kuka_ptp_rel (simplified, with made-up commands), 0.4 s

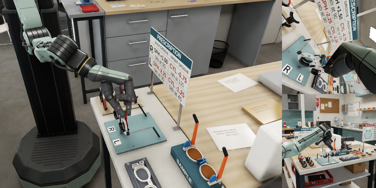R joints -25 29 83 36 -67 -83, 683 404 1029, 55 22 -80, -13 97 18, 0, tips 20 46 149, 22 64 150, 8 53 78, -13 51 69. Torso joints 732. Base. Camera 1283 338 1518, -81 15 -57, 17 99 3

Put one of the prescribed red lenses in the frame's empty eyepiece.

PTP_REL {A1 -0.02, A2 -0.05, A3 -0.35, A4 0.08, A5 0.33, A6 -0.24}
SET_thumb({thumb_x 0.0, thumb_y -1.4, thumb_z 1.1})
SET_index({index_x 0.0, index_y 2.7, index_z 1.2})
